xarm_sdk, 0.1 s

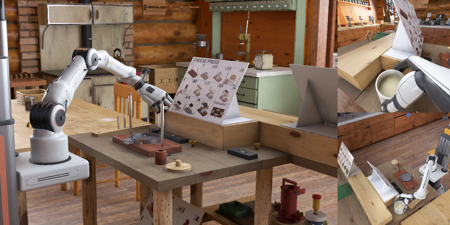R 829 228 80, 56 6 -83, 10 -99 0, 110, tips 22 2 178, 34 134 179, 9 133 178, -14 57 92, -31 56 83. Base. Camera -737 -1873 567, 59 79 -18, 80 -60 0
arm.set_servo_cartesian([829.5, 228.3, 80.1, 179.9, -34.2, 6.0])
arm.set_gripper_position(688)
arm.move_thumb(21.8, 1.6, 177.7)
arm.move_index(33.7, 133.9, 178.8)
arm.move_middle(8.7, 132.5, 177.9)
arm.move_ring(-14.1, 57.1, 92.2)
arm.move_little(-30.5, 55.9, 83.2)
base.move(0.0, 0.0, 0.0)

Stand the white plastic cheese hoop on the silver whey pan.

arm.set_servo_cartesian([829.3, 228.3, 80.2, 179.9, -34.2, 6.0])
arm.set_gripper_position(692)
arm.move_thumb(21.3, -2.2, 176.6)
arm.move_index(33.7, 131.9, 177.7)
arm.move_middle(8.7, 128.1, 177.9)
arm.move_ring(-14.6, 57.1, 94.0)
arm.move_little(-29.3, 55.3, 84.9)
